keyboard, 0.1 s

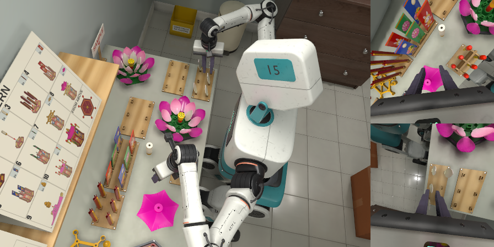R 249 1152 935, 16 99 -3, -97 16 17, 20. L 47 1118 392, -24 97 7, 81 16 57, 46. Base. Camera 1265, 11 87 48, 99 -12 0

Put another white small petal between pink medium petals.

R> d1 f6
